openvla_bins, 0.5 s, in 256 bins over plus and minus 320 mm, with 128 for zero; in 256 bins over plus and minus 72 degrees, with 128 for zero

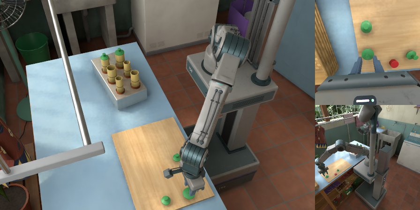R 119 305 1115, 1 67 74, -34 -70 63, 32. Base. Camera 1896, 0 -67 -74

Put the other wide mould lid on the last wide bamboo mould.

128 134 136 128 128 128 75 128 128 128
